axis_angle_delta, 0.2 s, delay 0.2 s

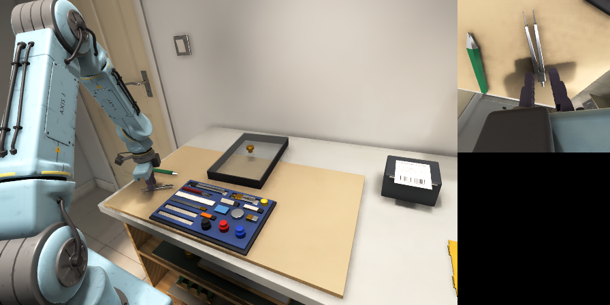R 454 229 41, 1 0 -100, -83 -56 0, 23. Base. Camera 16 -402 499, 72 50 -48, 51 -85 -12

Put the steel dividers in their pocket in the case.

position: 0.2 -0.4 -1.1; rotation: 0.30 -0.92 -0.25 0.1
base: 0.0 0.0 0.0
